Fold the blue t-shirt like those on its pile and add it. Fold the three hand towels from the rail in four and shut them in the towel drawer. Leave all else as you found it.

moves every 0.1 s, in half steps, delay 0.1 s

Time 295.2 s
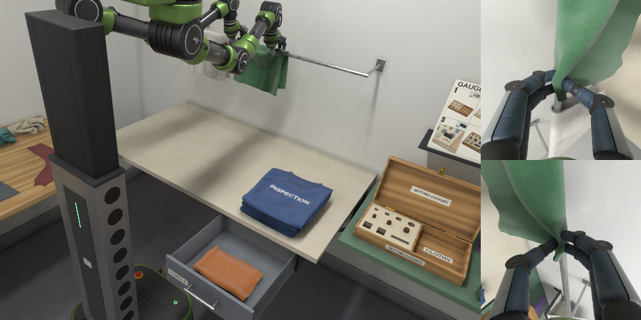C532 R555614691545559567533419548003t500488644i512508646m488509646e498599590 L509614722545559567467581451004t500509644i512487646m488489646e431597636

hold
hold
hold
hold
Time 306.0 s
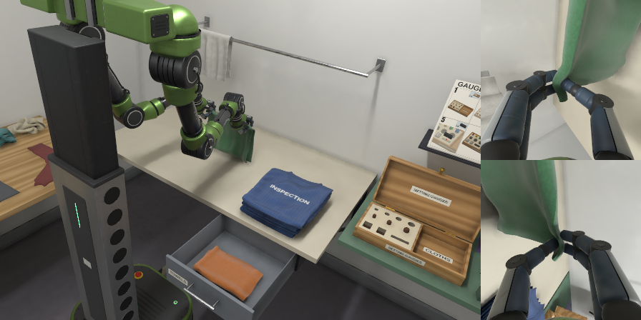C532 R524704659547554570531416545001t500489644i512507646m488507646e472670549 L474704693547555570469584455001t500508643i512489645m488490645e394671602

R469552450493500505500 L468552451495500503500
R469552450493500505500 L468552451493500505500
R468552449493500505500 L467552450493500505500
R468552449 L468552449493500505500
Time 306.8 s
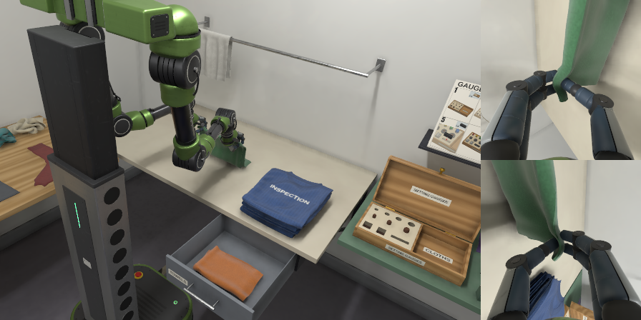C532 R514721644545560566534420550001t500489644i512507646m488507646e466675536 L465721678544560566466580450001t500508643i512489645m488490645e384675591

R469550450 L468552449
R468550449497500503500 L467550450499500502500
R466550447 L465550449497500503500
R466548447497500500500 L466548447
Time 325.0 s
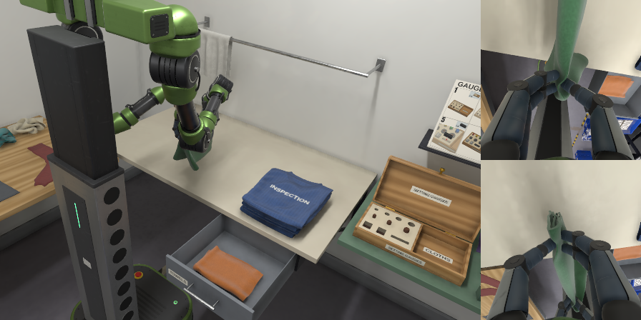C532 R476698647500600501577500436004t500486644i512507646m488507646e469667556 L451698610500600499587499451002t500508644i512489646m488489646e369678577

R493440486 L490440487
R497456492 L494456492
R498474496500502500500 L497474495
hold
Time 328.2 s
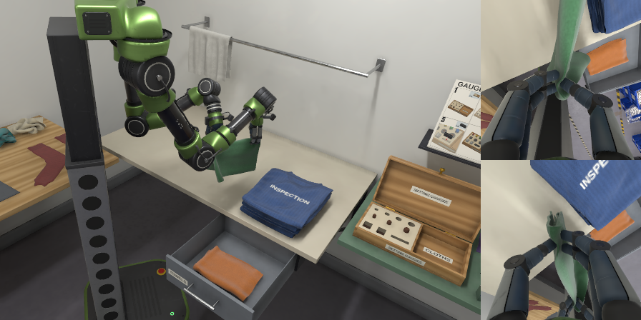C532 R530689595501600500523500403004t500486644i512507646m488507646e474667528 L488689580500600499543499410001t500507643i512489646m488489646e405678600

B509510415
B509510415
B509511415
R498498499 B509510416
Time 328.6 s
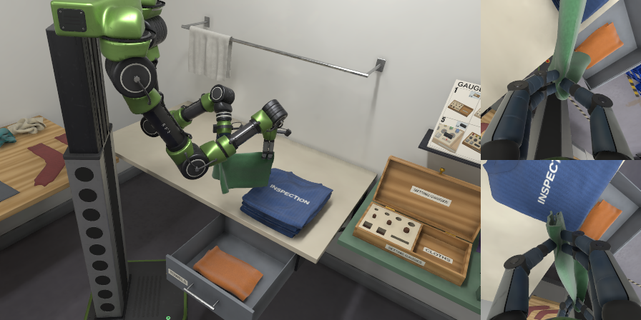C532 R542689566501600500498500400004t500486644i512507646m488507646e470667515 L497688562499600499519500402000t500507643i512489646m488489647e422678602

B509510418
B509510420
B509510422
B508509425
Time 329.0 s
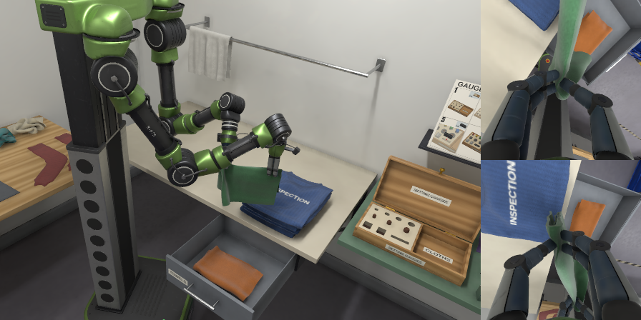C532 R546689536501600500474500404003t500486644i512507646m488507646e464667505 L501689544499600500494500400000t500507643i512489646m488490647e438678601

B508508429
B507508433
B507507438
B506507443
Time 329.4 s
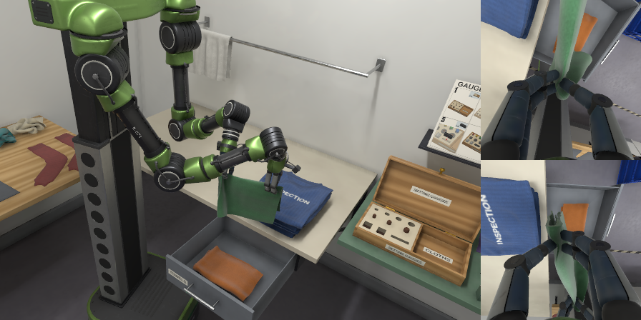C532 R543689511501600500454500411003t500486644i512507646m488507646e456667497 L502689527499600500473500404000t500506643i512489646m488490647e452678596

B506506449
B505506454
B504505460
B503504466
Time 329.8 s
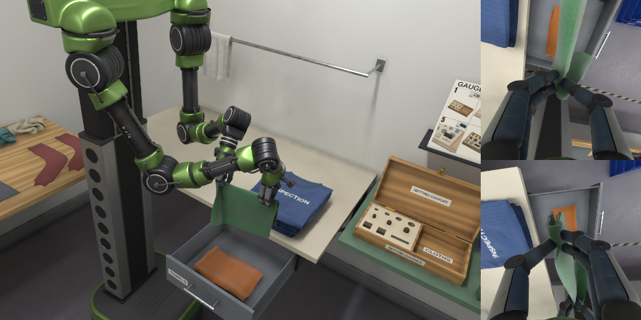C532 R539689493501600500441500419003t500486644i512507646m488507646e450667492 L500689515499600500459500409000t500506643i512489646m488490646e462678591

B503503473
B502503480
B501502487
B501501493
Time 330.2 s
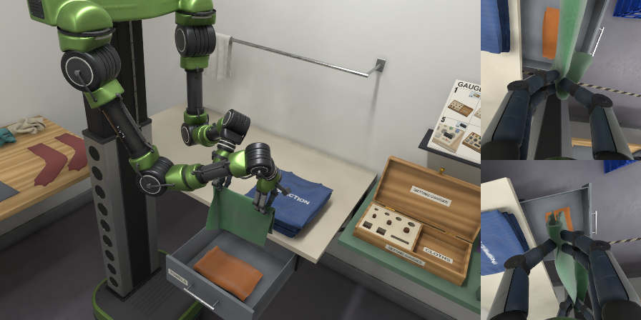C532 R535689484501600500435500424003t500486644i512507646m488507646e446667490 L498689510499600500453500412000t500506643i512489646m488490646e466678587

hold
hold
hold
hold
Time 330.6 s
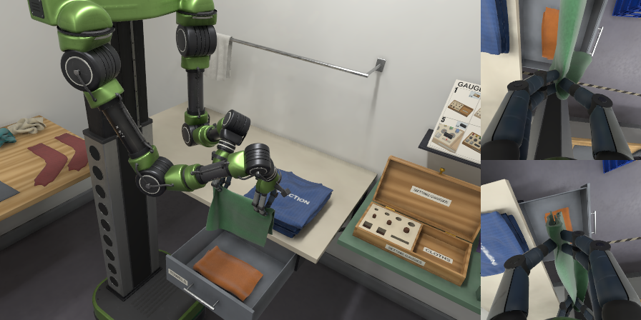C532 R535689484501600500435500424003t500486644i512507646m488507646e446667489 L498689509499600500452499412000t500506643i512489646m488490646e467678587

R497504500e501506498 L497504500e501506498
R497518500e501518498 L497518500e501520498
R499536502e501536498 L499536502e501536498
R499554502e500550500 L499556502e499550502
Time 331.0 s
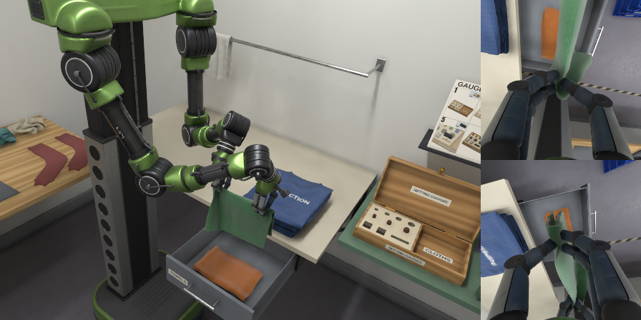C532 R535690484501600500435500424003t500487644i512507646m488507646e446668489 L498690509499600500452499412000t500506643i512489646m488490646e467679587

R499566502e497558500 L499566502e497556503
R497568500e497558500 L497568500e497558503
R497562500e500558500 L497560500e499558502
R497556500e501556498 L496556502e500558500
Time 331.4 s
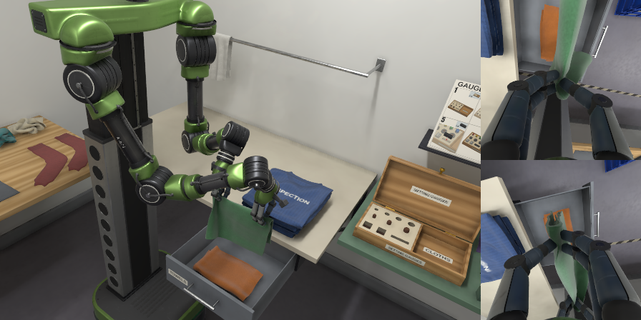C532 R535700484501600500435500424003t500487644i512507646m488507646e445676490 L498700509499600500452499412000t500506643i512489646m488490646e467687588

R497552500e503556500 L497554503e501558498
R499554502e503556500 L499554502e501558498
R499550502e504556498 L499552502e503556497
R499542502e507552498 L497540500e505554491
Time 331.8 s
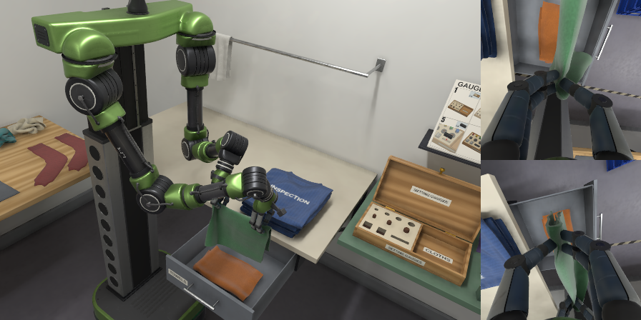C532 R535709484501600500435500424003t500487644i512507646m488507646e445685490 L498709509499600500452499412000t500506643i512489646m488490646e467696588

L497524500e505538491
L497510500
hold
hold
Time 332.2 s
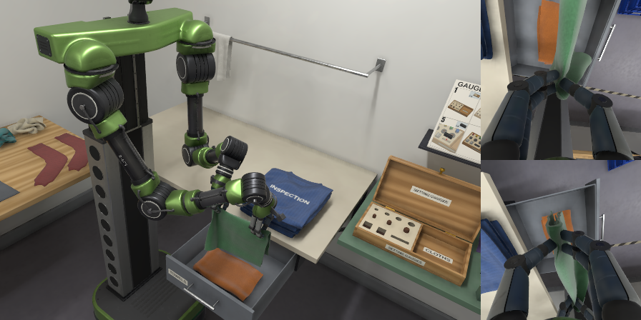C532 R535713484501600500435500424003t500487644i512507646m488507646e446692489 L498713509499600500452499412000t500506643i512489646m488490646e467703587

hold
R496504507501500498500 L496506507501500498500
R497510516505500497500 L496512517505500497500
R494520529508500494500 L494520529508500494500
R493526539512500492500 L490526539512500492500
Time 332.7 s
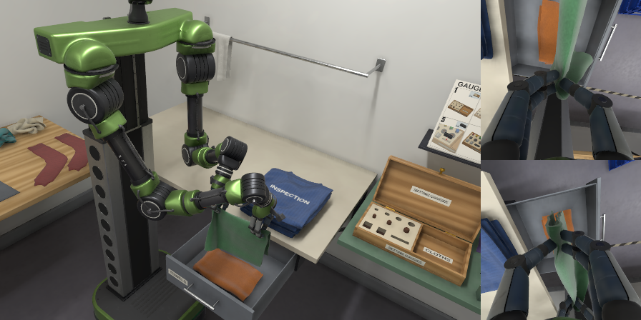C532 R535714485501600500435501424003t500486644i512507646m488507646e445692490 L498714510500600501452500412000t500506643i512489646m488490646e467703588

R491532545515500489500 L489530546513500490500
R492532546515500489500 L491532547515500489500
R494534547515500489500 L494536547516500490500
R496536547515500489500 L495536546516500490500
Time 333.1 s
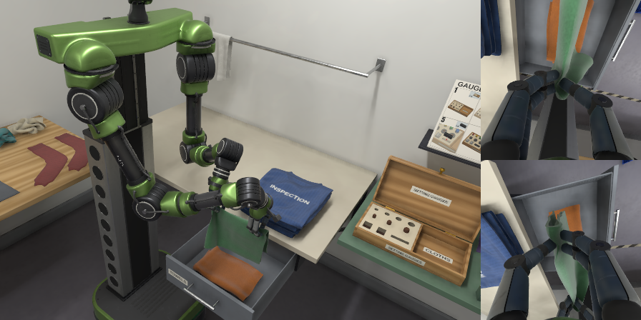C532 R534719491506600507435509424003t500486644i512507646m488507646e440695492 L497719517504600507453509412000t500506643i512489646m488490647e463703593

R499538547518500489500 L498538546518500489500
R502538544518500489500 L501538545516500487500
R506540542518500489500 L505540544516500487500
R510540540516500487500 L509542542518500489500t500488494
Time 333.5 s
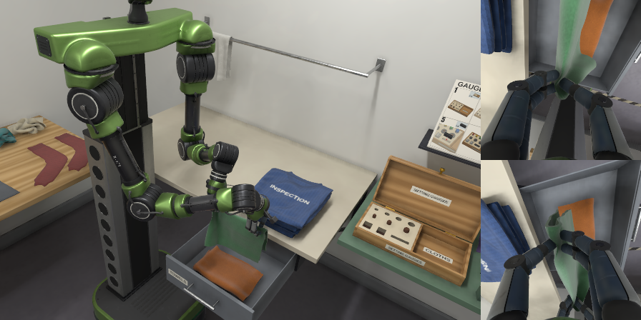C532 R534725499512598516436520426003t500486644i512507646m488506646e435697493 L497725524510598516453519414000t500506643i512489646m488489647e460703598

R514542539516500487500 L511542539516500490500
R518542537516500487500 L516542537516500490500
R521542534518500489500 L520542535515500489500
R521542534516502490500 L521542534516500487500
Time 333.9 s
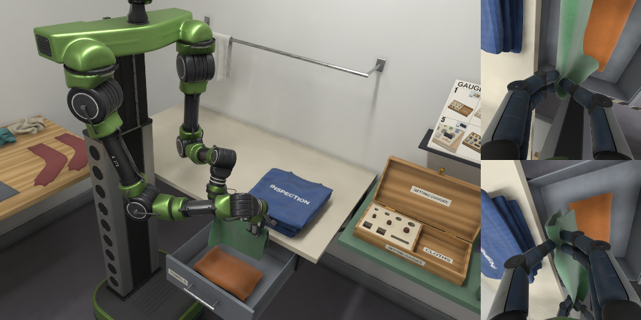C532 R536731505518595524438530427003t500486644i512506646m488506646e432698494 L499731530516596525455529416000t500506643i512489646m488489647e458702602

R522542532516502490500 L521542534516500487500
R522542532515502489500 L521542534515502489500
R522542532516500487500 L521542534516502490500
R522542532516500487500 L521544534516500490500
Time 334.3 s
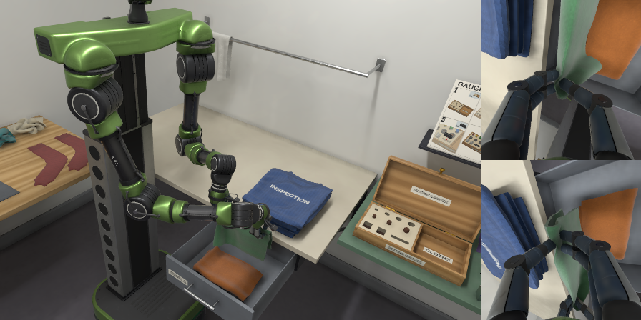C532 R540738510522592532439539431003t500486644i512506646m488506645e432698495 L503738536522592533457539419000t500506642i512489646m488489647e457702604

R519544533515500489500 L519544533513500490500
R518546531511500491500 L518546531511500491500
R516548527 L515550529
R513550522 L512552523
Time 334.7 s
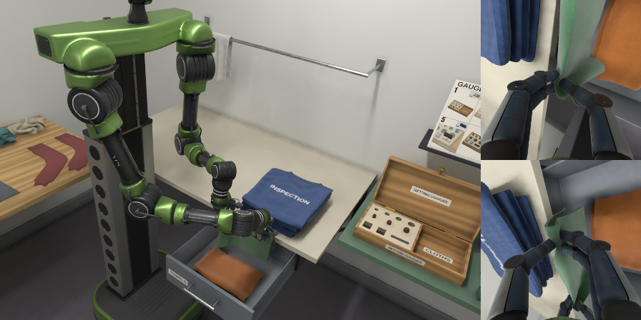C532 R544745516527588540442548434003t500486644i512506646m488506645e433698495 L507745541526588540459547422000t500506642i512489646m488489647e456702606

R507554514 L507556517
R502554507 L503554508
R500540503 L499540504
L499522502500500500500
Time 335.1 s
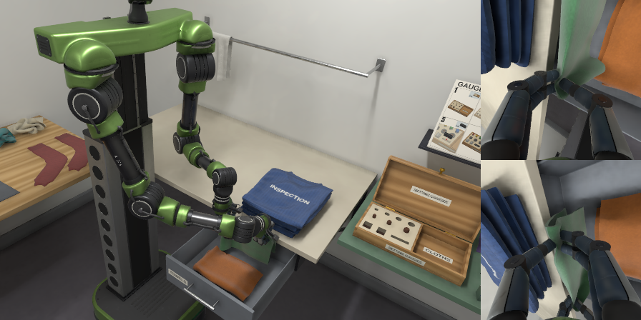C532 R546754519528587541443549435003t500486645i512506646m488506645e436697496 L508754544527587541460549423000t500506642i512489646m488489647e454701608

hold
L497502500
hold
hold
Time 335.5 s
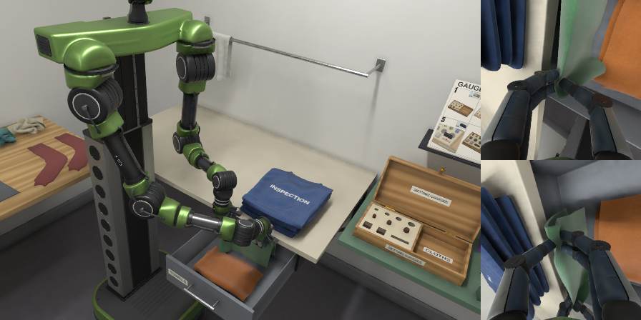C532 R546757519529587541443549435003t500486645i512506646m488506645e436697496 L508757544527587541460549423000t500506642i512489646m488489647e454701608

hold
hold
hold
R494502495 L494504495
R489508488 L489508488
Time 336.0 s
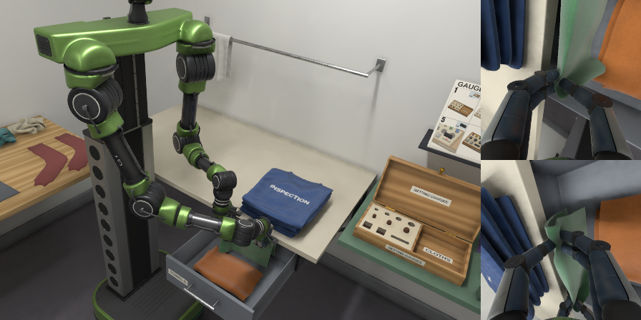C532 R546757519529587541443549435003t500486645i512506646m488506645e436697496 L508757544527587541460549423000t500506642i512489646m488489647e454701608

R484516478 L484516478
R479520469 L478520470
R476522463 L475522465
R473522461 L473522461499500502500
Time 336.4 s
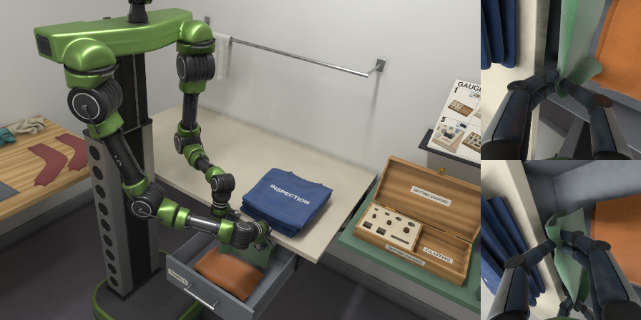C532 R544759516529587541443549435003t500486645i512506646m488506645e435697495 L507759542527587541460549423000t500506642i512489646m488489647e455702607

R473522461 L471522460
R471522460 L470522461
R473522461 L471522460
R473522461499500502500 L472524462
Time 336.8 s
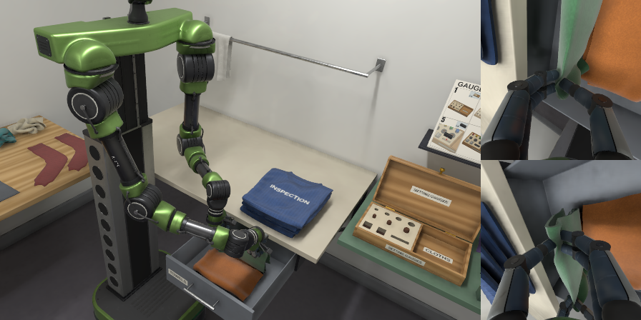C532 R540762510529587541443550435003t500486645i512506646m488506645e433698493 L503762535527587541460549423000t500506642i512489646m488489647e458702604

R475524462496500505500 L473524464496500502500
R475526462492500506500 L473526464490500505500
R476528463489500506500 L475528465488500508500
R475528465488500508500 L475528465487500510500
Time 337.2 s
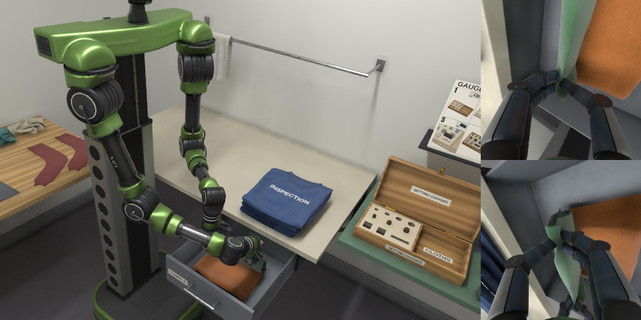C532 R536766504527588539442547434003t500486645i512506646m488506645e431698492 L499767529526588540459547422000t500506642i512489646m488489647e461703601

R476530466487500510500 L476530466487500510500
R478528468487500510500 L476528469487500510500
R484520476 L483522477
hold
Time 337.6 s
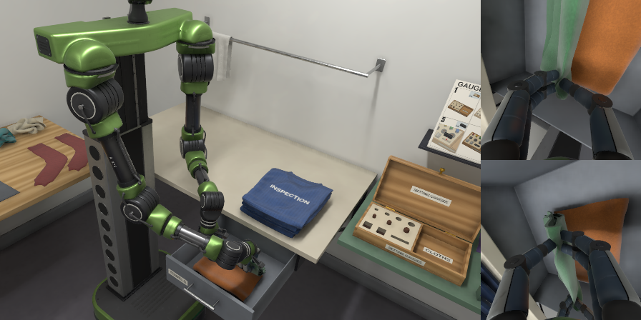C532 R532771498523592533440540431003t500486644i512506646m488506645e431698491 L495771524522592534457540419000t500506642i512489646m488489647e461703600

hold
hold
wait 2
R497504497497502500500 L496504499497500500500
R492510493496502502500 L492510493496500502500
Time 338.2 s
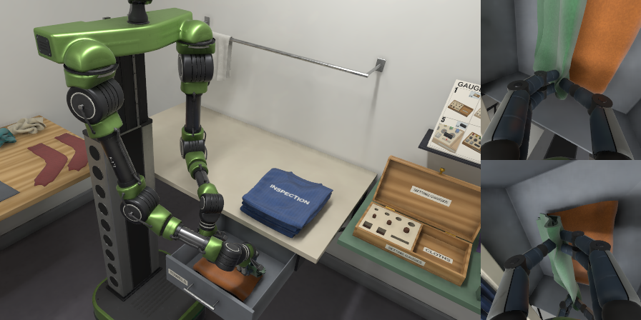C532 R531773496522593531439538430003t500486644i512506646m488506645e431698491 L494773522520593531457537418000t500506642i512489646m488489647e462703599

R488518487495500503500 L486518488495500503500
R483526483493500505500 L483524483493500505500
R483530480493500505500 L481530479492500506500
R483532477492500506500 L480532477492500506500
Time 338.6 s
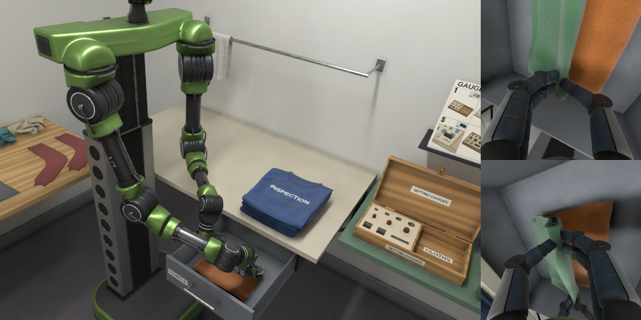C532 R530775494520594529439535429003t500486644i512506646m488506645e431698491 L492776520519594529456535417000t500506643i512489646m488489647e462703599

R481530476490500505500 L478532476490500505500
R481528473490500505500 L480530475490500505500
R481528473490500505500 L480528475490500505500
R481528473492500506500 L480528475492500506500
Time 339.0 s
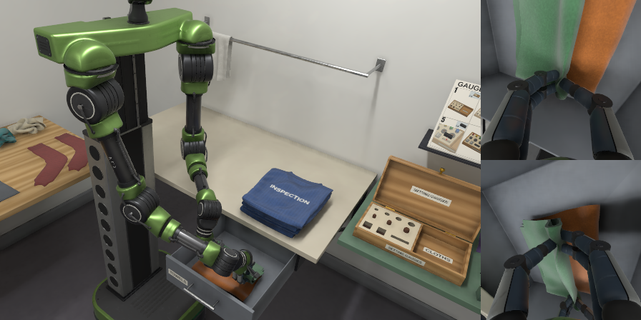C532 R527781491517595524438530428003t500486644i512507646m488506646e431698490 L489781516516595525455530416000t500506643i512489646m488489647e462703597

R484524476493500505500 L483524477492500506500
R487518481495500503500 L486520483
R492510488496500502500 L491512489
L494504495497502500500
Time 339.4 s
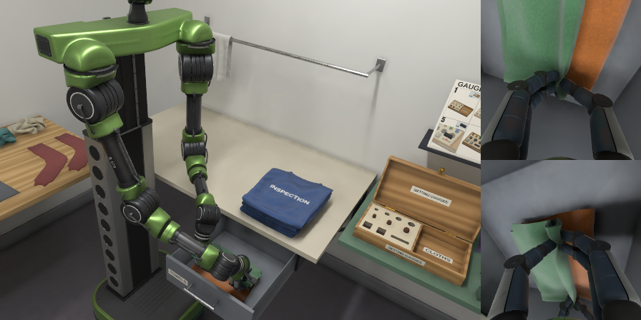C532 R524785487515597521437525427003t500486644i512507646m488506646e432698489 L487785512513597521454525415000t500506643i512489646m488489647e463703595

hold
L497500500
hold
hold
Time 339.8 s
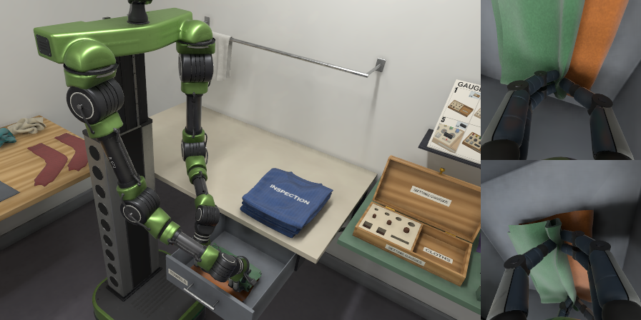C532 R523786486514597520437524426003t500486644i512507646m488506646e432698489 L486786511513597520454524415000t500506643i512489646m488489647e463703595

R498498499 L497498497
R495498496t500509496i500493496m500495497 L495498496t500494497i500508496m500508496
R495496493t500497500i500507500m500508500 L494496495t500508501i500496499m500496498
R494496492t500488501i500517500m500518501 L492496493t500519502i500486500m500487499
R494494492t500486502i500518501m500519501 L494494492t500520503i500485501m500485500
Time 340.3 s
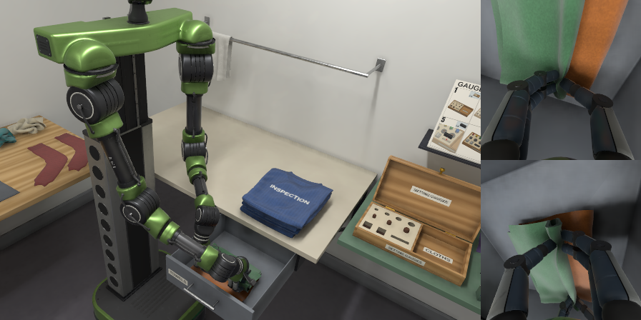C532 R523785485514597520437524426006t500486644i512509646m488508646e431698489 L486786511513597520454524415003t500508643i512489646m488488647e463703594

R492494493t500488501i500515500m500515500 L494494492t500517502i500487501m500487501
R492494493t500495500i500507500m500506500 L495494493t500507501i500494501m500494501
R494492495t500499500 L494492495t500501500i500498500
R494490495 L494490495
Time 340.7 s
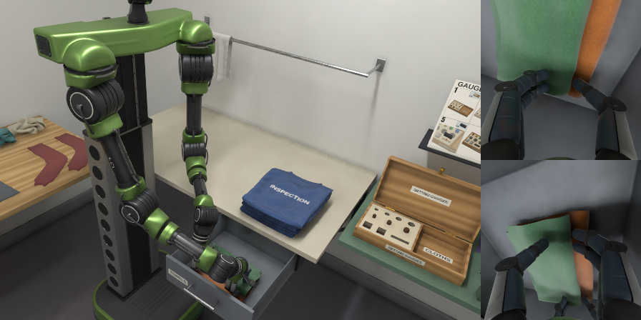C532 R522785484514597520437524426037t500472645i512526647m488526646e430698489 L485785509513597520454524415037t500528646i512474647m488474647e464703594

R492488493 L492488493
R492484493 L494484492
R494478495 L495478493
R497472497 L497472497
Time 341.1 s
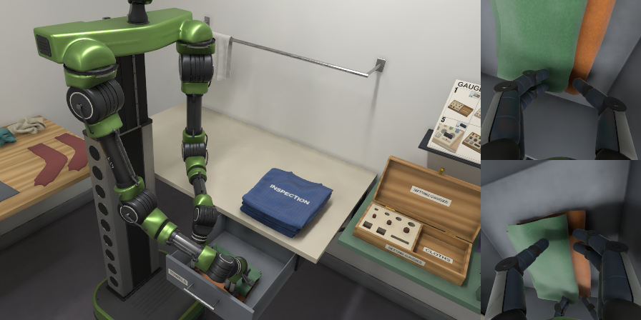C532 R522783483514597520437524426037t500473646i512526647m488526646e429699489 L484783508513597520454524415036t500527646i512474647m488473647e464703593

R498466499 L497466500
R502460504 L500460506
R505454510 L505456510
R508452518 L510454516
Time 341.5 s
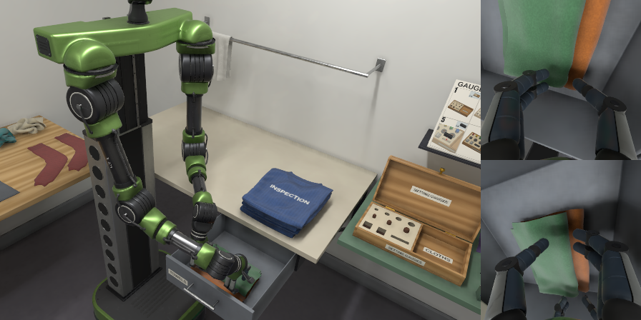C532 R521778482514597520437524426037t500473646i512526647m488526646e427699490 L484778508513597520454524415036t500527646i512474647m488473647e464703594

R510454522 L513456519
R508468518 L510468516
hold
R502492504 L500492506500498500500
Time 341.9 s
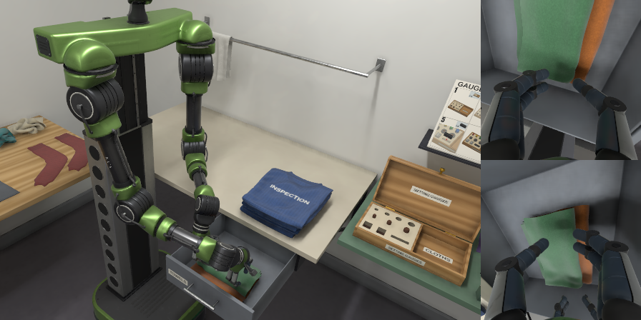C532 R523771485514597520437524426037t500473646i512526647m488526646e426700491 L485772510513597520454524415036t500527646i512474647m488473647e463703597

hold
hold
hold
R501482496496498499500t500496500i500504500m500504500 L507482498498504499500t500504500i500496500m500497500
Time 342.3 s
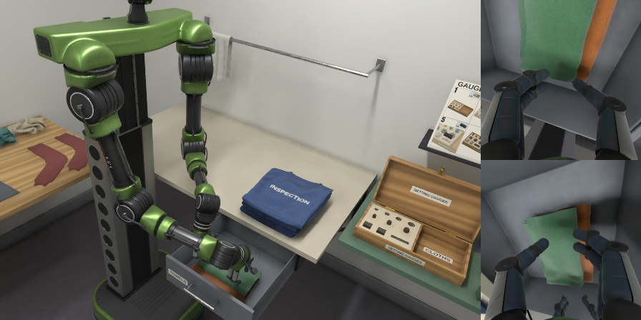C532 R523771485514597520437524426037t500473646i512526647m488526646e426700491 L486771511513597520454524414036t500527646i512474647m488473647e463703597

R505464491493496496500t500493500i500507500m500507500 L518462497498506496500t500507500i500493500m500494500
R510438479487490494500i500506500 L536436494495510490500m500494500
R515422471482484493500 L552416492493516486500
R520416459475480492500 L567410492492520482500
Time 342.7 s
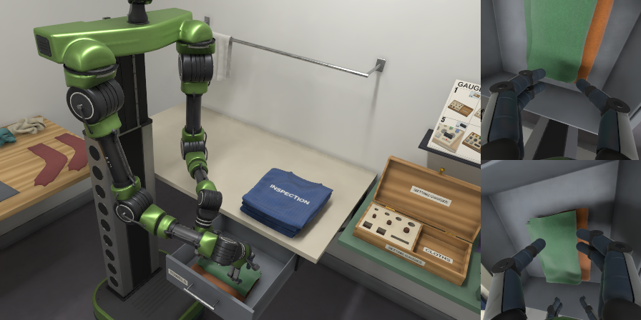C532 R524765483516597516440522423049t500467646i512532647m488532647e425700491 L489765510516597518452523416048t500533646i512468647m488468647e462703597

R525420450469476490500 L582414494491524479500
R527430444466474487500 L592424495491526477500
R530440441464474487500 L599432495492528475500
R531448442464472487500 L602440495491530474500
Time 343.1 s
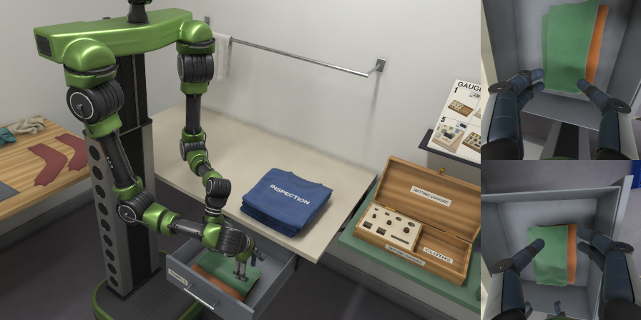C532 R528753475520598503451512413050t500466645i512533647m488533647e428699490 L502751509528595510444525421050t500534646i512467647m488467647e462703596

R534452442464472487500 L603446497492530472500
R534456445464472487500 L605448498492530472500
R536456446462472489500 L606448496494530471500
R537454448462472489500 L609448496495530469500
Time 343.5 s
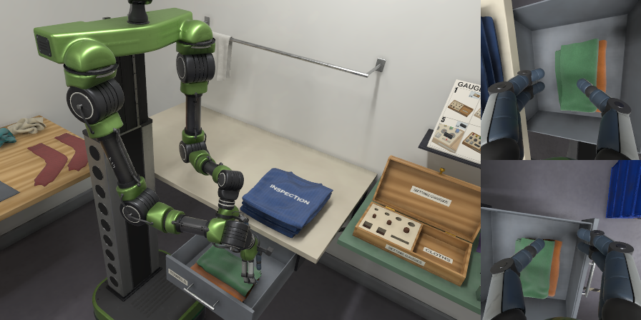C532 R534745465528595487466497406050t500466645i512533647m488533647e431698488 L520743508542591500435530430050t500534646i512467647m488467647e463703593

R537452450461472490500 L609446493495530469500
R539450455461474490500 L609444493495530469500
R538448459461474490500 L607442492496530468500
R540444463462474491500 L606440491498528469500
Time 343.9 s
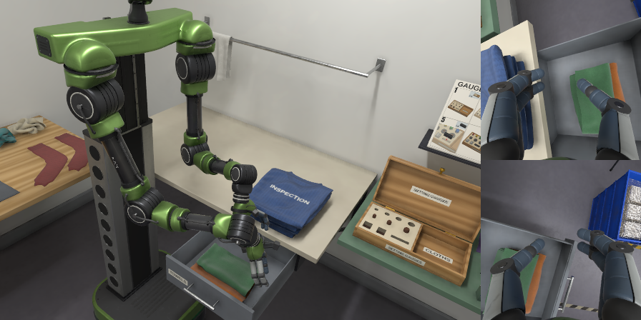C532 R540738457536589472479479405050t500466645i512533647m488533647e436696487 L537734506555582488430539440050t500534646i512467647m488467647e466703589

R540440466462476491500 L603438491499528467500
R542438470462476491500 L603434488501528469500
R541436474462476491500 L601432487501528469500
R541434480464476493500 L601428487502528467500
